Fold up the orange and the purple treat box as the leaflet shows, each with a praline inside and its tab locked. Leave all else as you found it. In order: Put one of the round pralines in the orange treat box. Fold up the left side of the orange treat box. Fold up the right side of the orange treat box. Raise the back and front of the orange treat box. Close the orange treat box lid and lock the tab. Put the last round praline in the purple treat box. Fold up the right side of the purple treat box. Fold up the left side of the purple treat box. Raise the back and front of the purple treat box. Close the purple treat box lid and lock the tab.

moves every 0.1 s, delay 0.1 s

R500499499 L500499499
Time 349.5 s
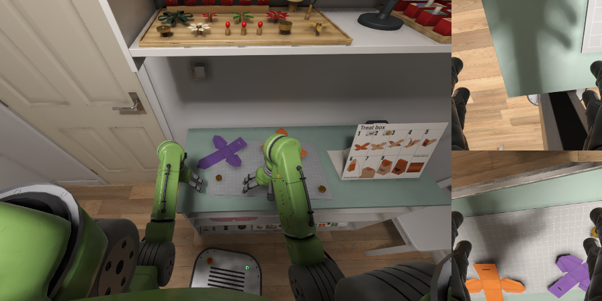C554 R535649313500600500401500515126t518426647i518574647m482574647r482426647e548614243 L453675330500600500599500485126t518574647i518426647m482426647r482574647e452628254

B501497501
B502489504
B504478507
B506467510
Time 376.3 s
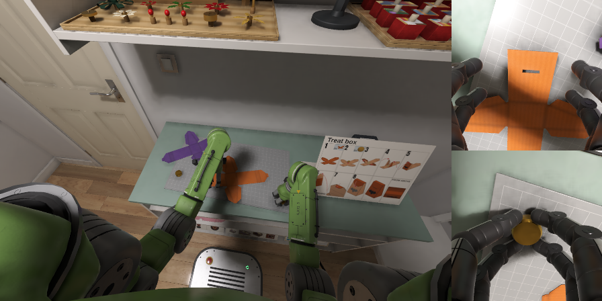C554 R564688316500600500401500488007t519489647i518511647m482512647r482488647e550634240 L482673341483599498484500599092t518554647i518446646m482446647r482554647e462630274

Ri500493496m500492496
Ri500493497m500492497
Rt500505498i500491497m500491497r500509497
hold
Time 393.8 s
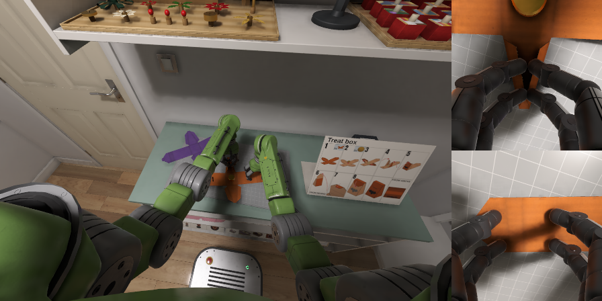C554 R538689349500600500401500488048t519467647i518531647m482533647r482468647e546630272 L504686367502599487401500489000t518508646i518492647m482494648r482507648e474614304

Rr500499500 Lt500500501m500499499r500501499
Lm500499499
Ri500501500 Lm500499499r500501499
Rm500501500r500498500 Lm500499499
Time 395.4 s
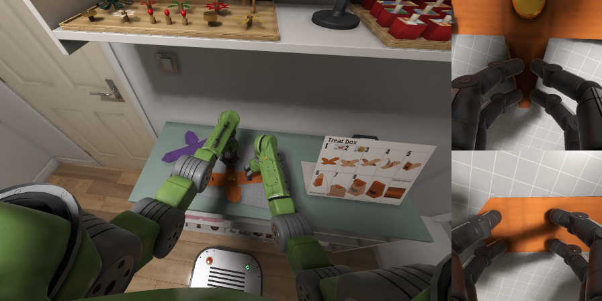C554 R538689349500600500401500488049t519467647i518532646m482533646r482468646e546630272 L504684367502598481401500489007t519512647i518488647m482487646r482512646e474609309

L499490509515500502500t500516500i500483500m500482501r500518501
Ri500505501r500495501 L498494512513500501500t500515500i500484500m500484501r500516501
L498497513511500501500m500491500r500509500
L499498514510500501500m500496500
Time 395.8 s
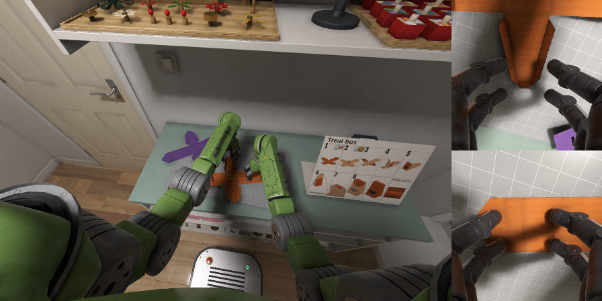C554 R538689349500600501401500488049t519467647i518532646m482533646r482468647e546630272 L503680372500600501401501489043t519530647i518471647m482469647r482530647e473615301

L499499510509500501500
L499501505
L500505500
L500507499
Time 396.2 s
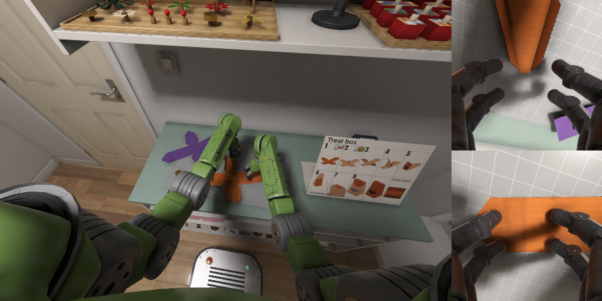C554 R538689349500600500401500488050t519467647i518533647m482533646r482467647e546630272 L503681376499599511401500489050t519533647i518467647m482467647r482533646e472617299

L500509499
Ri500505501 L500512500
L499513499
L500511499
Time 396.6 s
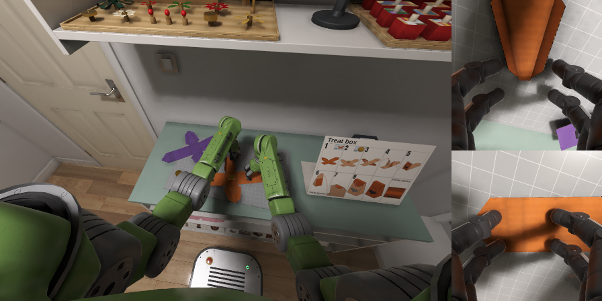C554 R538689349500600500401500488050t519467647i518533647m482533646r482467647e546630272 L503686376499599510401500489050t519533647i518467647m482467647r482533646e473618299

L500508499
L500504499
hold
hold
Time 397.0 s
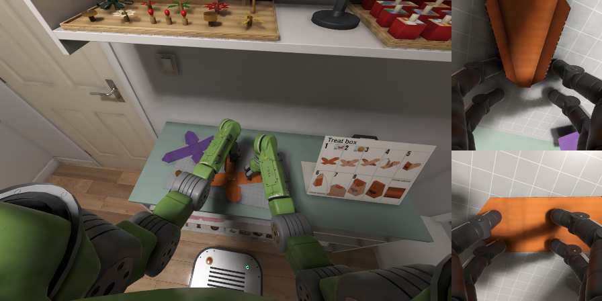C554 R538689349500600500401500488050t519467647i518533647m482533646r482467647e546630272 L503689376499599511401500489050t519533647i518467647m482467647r482533646e473619299

hold
Lt500495500i500505500m500505500r500495500
L500500498
L500500499t500495500i500505500m500505500
Lt500495500i500505500m500505500r500495500
Lt500495500i500505500m500505500r500496500
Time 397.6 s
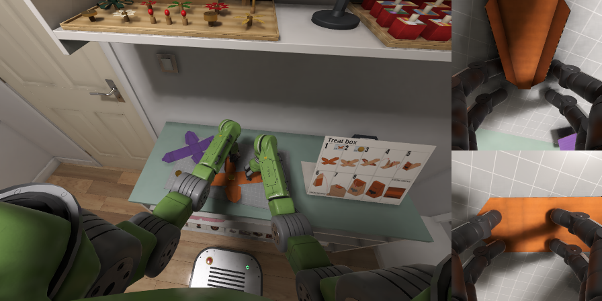C554 R538689349500600500401500488050t519467647i518533647m482533646r482467647e546630272 L503689376499599511401500489041t519528647i518471647m482471647r482529646e473619299

Lt500495500i500505500m500505500r500496500
Lt500495500i500505500m500505500r500496500
Lt500495500i500505500m500505500r500496500
Rr500495500 Lt500495500i500500499m500505500r500496500
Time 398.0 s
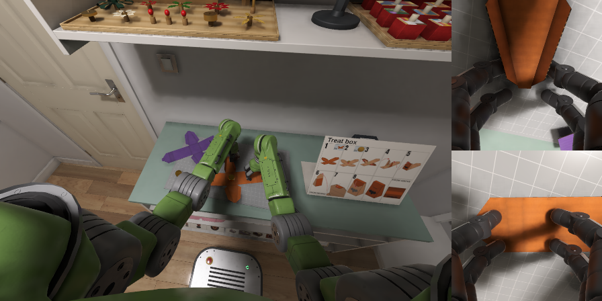C554 R538689349500600500401500488050t519467647i518533647m482533646r482467647e546630272 L503689376499599511401500489030t519522647i518476647m482477647r482524646e473619299

L499499498t500500499i500499500m500505500r500496501
L500496498499500500500t500501500m500505500r500496501
Rr500497500 L500491499498500500500m500505500r500495500
L500485497498500500500m500505500r500494500
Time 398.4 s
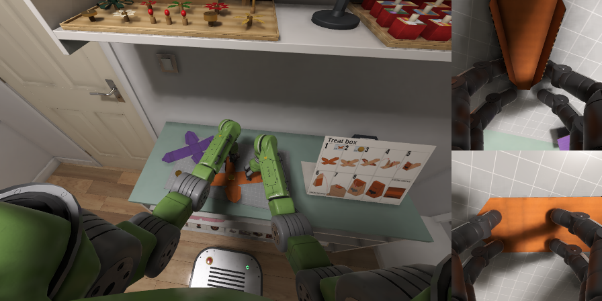C554 R538689349500600500401500488050t519467647i518533647m482533646r482465646e546630272 L503688376499599510401500489029t519521646i518475647m482483647r482520647e473619299

Rr500499501 L501481492498500500500m500505500r500494500
Rr500500501 L502478486497500500500m500505500r500494500
L502477481495500499500m500505500r500494500
Rr500500501 L502480477495500499500m500505500r500494500
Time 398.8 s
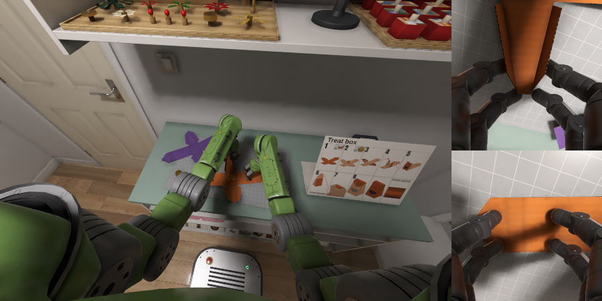C554 R538689349500600500401500488050t519467647i518533647m482533646r482465647e546630272 L503681373499600507401500489030t519521647i518475647m482488647r482513647e472617297

Rr500501501 L503485474495500500500m500506500r500494500
L504491471496500500500t500497499i500503499m500502499r500497499
Rr500501500 L504496470t500493498i500509498m500506497r500493497e497507481
Rr500501500 L503500471t500490497i500514496m500511494r500488494e496510480
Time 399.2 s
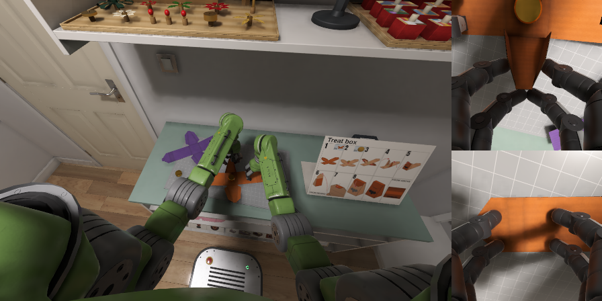C554 R538689349500600500401500488051t519467647i518534647m482533646r482465647e546630272 L504674362500600501401500489029t519521647i518476647m482493647r482507647e471617291

Rr500502500 L503504475t500490497i500515496m500513494r500487494
Ri500503501 L502505482t500493498i500512496m500511495r500490495
L501504488t500496499i500506498m500506498r500494497
Rr500502500 L501502493t500497499
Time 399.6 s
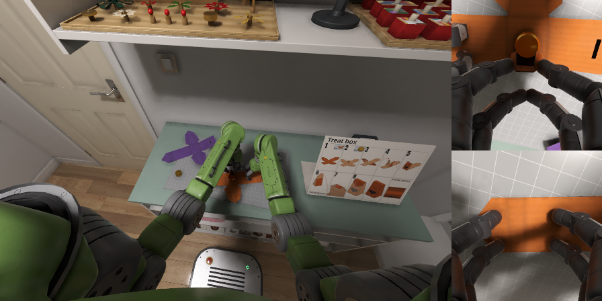C554 R538689349500600500401500488051t519467647i518534647m482533646r482466647e546630272 L505675352500600501401500489020t519517646i518480646m482494646r482506646e469620283

Ri500502501 L501501496t500496499i500506498m500507497r500493497
Lt500494498i500508498m500509496r500491496
Li500509497m500510495r500490495
Rr500503500 Lt500493498i500511497m500511495r500489495
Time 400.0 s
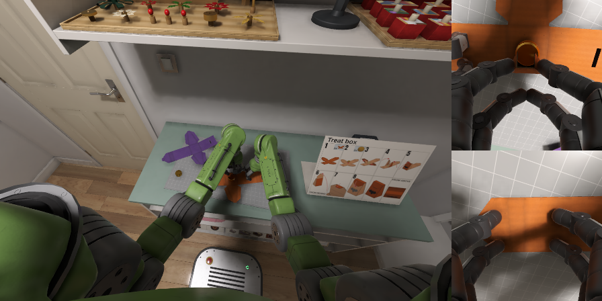C554 R538689349500600500401500488051t519467647i518534647m482533646r482466647e546630272 L506676350500600500401500489021t519517646i518480646m482494646r482506646e469621282

Ri500501500 Lt500492497i500512496m500512494r500487494
hold
Lt500491497i500512496m500513494
Rr500503500 L499500498
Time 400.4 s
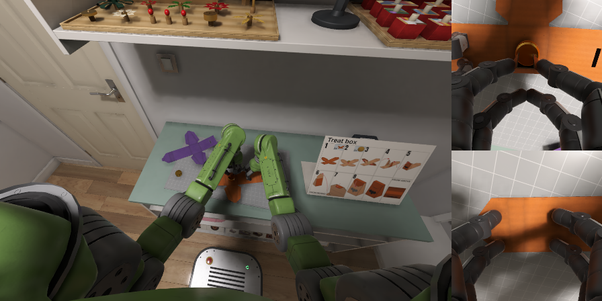C554 R538689349500600500401500488051t519467647i518534647m482533646r482466647e546630272 L506676350500600500401500489019t519516646i518481646m482494646r482506646e469621282

L500502495
Ri500500501 L500503494
L500503495
L501502496
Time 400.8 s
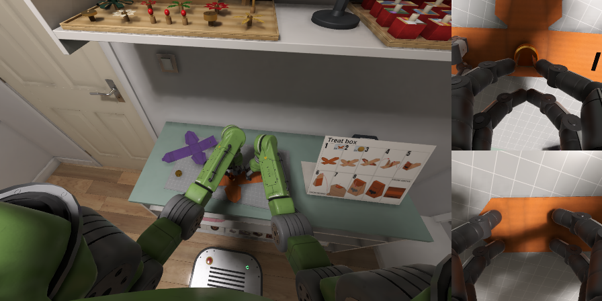C554 R538689349500600500401500488051t519467647i518534646m482533646r482466647e546630272 L506677348500600500401500489019t518516646i518481646m482495646r482506646e468621281

Ri500500501r500503500 L501501497
L500501498
hold
Ri500500501
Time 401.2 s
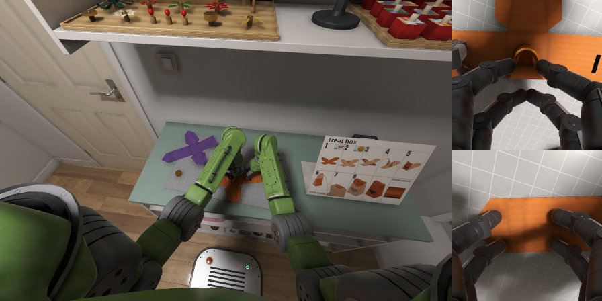C554 R538689349500600500401500488050t519467647i518534647m482533646r482467647e546630272 L506677348500600500401500489018t518516646i518482646m482495646r482506646e468622280

hold
Lt500493497
Ri500499500 L500498502t500497499i500505499m500506498r500494498
L499494508t500501500i500499500m500500501r500500501
L499493511m500499500r500501500
L499494509t500501500i500498500m500499499r500501499
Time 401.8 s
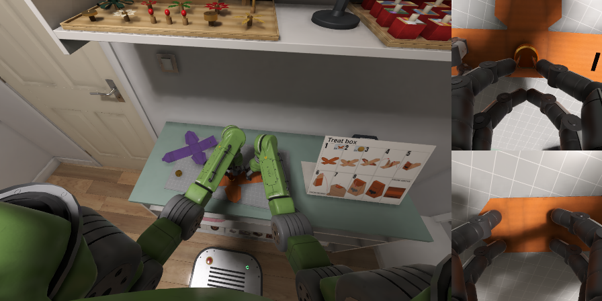C554 R538689349500600500401500488050t519467647i518533647m482533646r482468647e546630273 L506676349500600500401500489019t518517646i518481646m482494646r482507647e469621282

Rr500501500 L499492504t500502500i500498500m500498499r500502499
L500485499t500503500i500497500m500497500r500503500
L501478491502500500500t500510500i500491500m500486500r500514500
L502474481504500501500t500514500i500486500m500479500r500521500
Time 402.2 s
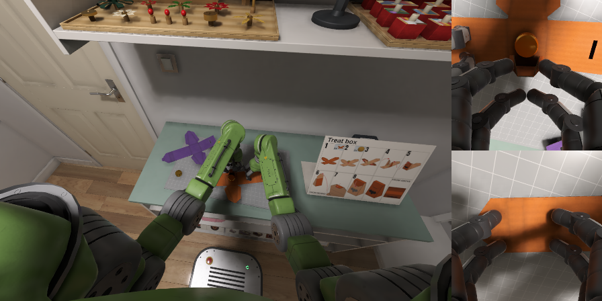C554 R538689349500600500401500488050t519467647i518534647m482533646r482468647e546630272 L505672351500600500401500489025t518519646i518479646m482492646r482509646e469619283

L503483470506500501500t500517500i500482500m500475500r500524500
Rr500500499 L505498461509500501500t500512500i500485500m500480500r500519500
Rr500500499 L505509457510500502500t500506500i500492500r500512500
Rr500499500 L505513456510500502500t500501500i500499500m500494500
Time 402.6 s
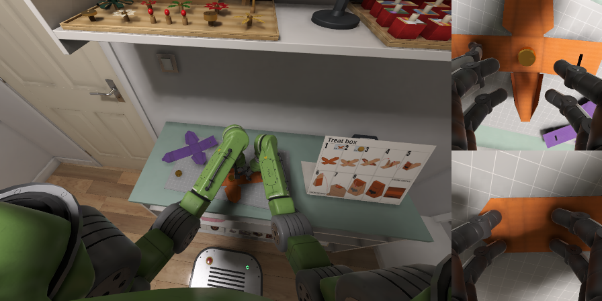C554 R538689349500600500401500488050t519467647i518533647m482533646r482468646e546630272 L507666340499599510401500489059t518537647i518462646m482468646r482532646e465620271

L504519463508500501500i500502500
L503527474505500500500i500503500
Ri500499500 L502529485
L501524491500500500500
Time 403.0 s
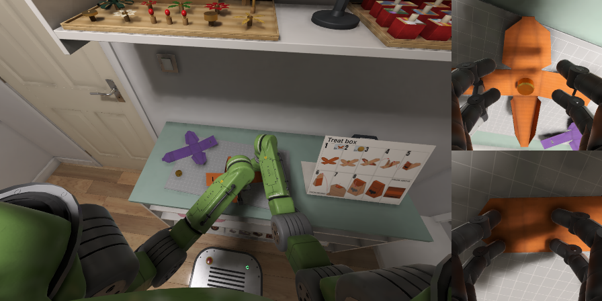C554 R538689350500600500401500488050t519467647i518533647m482533646r482467646e546630273 L509674325498597522401500489062t518538647i518461646m482462646r482538646e457626257

L500514496
L500506498
Rt499501499
Rm500499500
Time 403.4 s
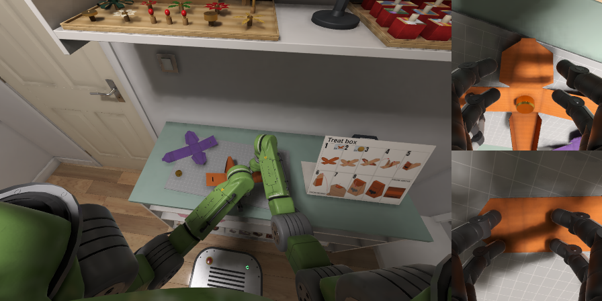C554 R538689350500600500401500488050t519467647i518533646m482533646r482467646e546630273 L509681323498597523401500489060t518538647i518462646m482462646r482538646e456628255

Lt500503500i500497500m500502500r500498500
Rr500500501 Lt500511500i500489500m500509501r500491501
Rt501499501 Lm500506502r500494502
Lm500506502r500494502
Lm500507502r500493502
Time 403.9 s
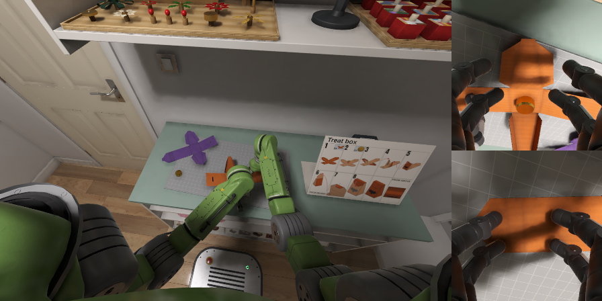C554 R538689350500600500401500488049t518467646i518533646m482533646r482467646e546630273 L509681323498597522401500489077t518547647i518454647m482467647r482532647e456628255

Lm500508501r500491501
Lm500509500r500490500
Lm500510499r500489499
Lm500511499r500489498
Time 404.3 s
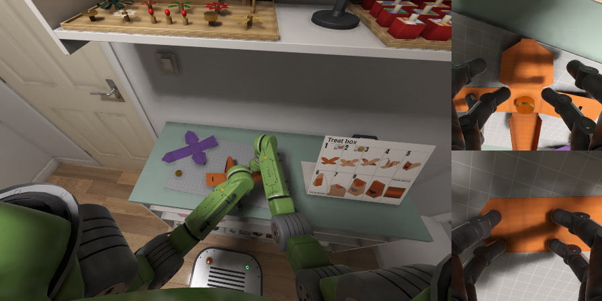C554 R538689350500600500401500488050t519467647i518533646m482533646r482467647e546630273 L509681323498597522401500489082t518549647i518451646m482475649r482524649e456628255

Lm500510499r500489498
Ri500498501 Lm500510498r500490498
Lm500508499
Lm500505499
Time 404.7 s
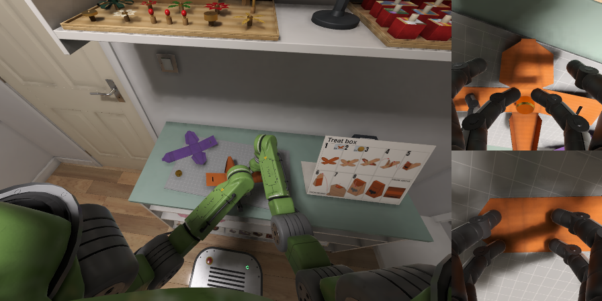C554 R538689350500600500401500488050t519467647i518533646m482533646r482467647e546630273 L509681323498597522401500489082t518549647i518451646m482487648r482511647e456628255

hold
L500504501
Ri500499500 L499510504
L498512506
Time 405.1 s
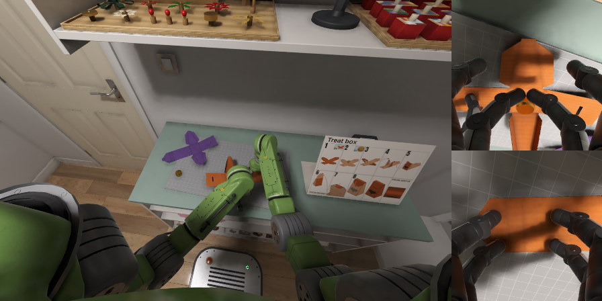C554 R538689350500600500401500488050t519467647i518533647m482533646r482467647e546630273 L509682323498597522401500489082t518549647i518451646m482492647r482508646e456628255

L499512506
L500509504
L499506502
L500503502
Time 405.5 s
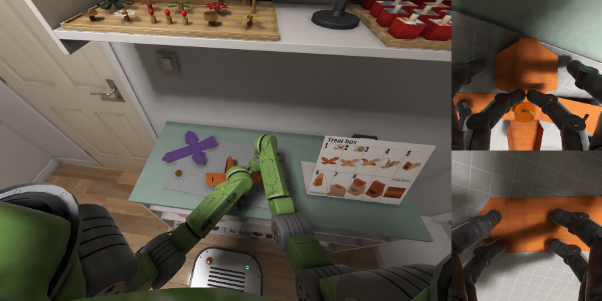C554 R538689350500600500401500488050t519467647i518533647m482533646r482467647e546630273 L508687326498597522401500489082t518549647i518451646m482492647r482508646e457630256

hold
hold
Lt500497500i500501500
Lt500484500i500511500
Rr500499500 Lt500484500
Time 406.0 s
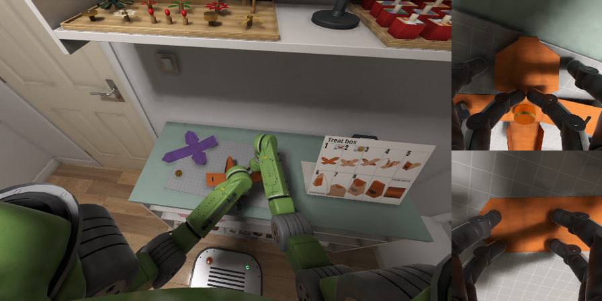C554 R538689350500600500401500488050t519467647i518533647m482533646r482467647e546630273 L508688326498597522401500489081t518548647i518451646m482492647r482508646e457630257

Ri500499500 Lt500485500i500510500
Lt500486499i500508500
Lt500486499i500509500
Lt500485498
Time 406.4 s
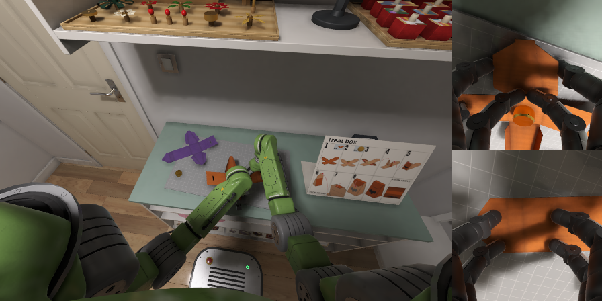C554 R538689350500600500401500488050t519467647i518533647m482533646r482467646e546630273 L508687326498597522401500489057t518532647i518459647m482492647r482508646e457630257

Lt500485497r500501501
Lt500487497
Lt500495498
Lt500502500
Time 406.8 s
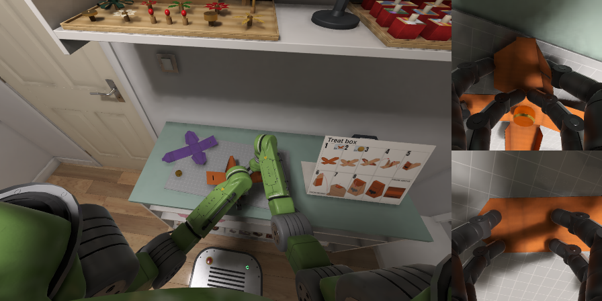C554 R538689350500600500401500488050t519467647i518533647m482533646r482467646e546630273 L508687326498597522401500489043t518519645i518460647m482492647r482508647e457630257

hold
Rt499500499 Lt500509502
Lt500513502
Lt500512502
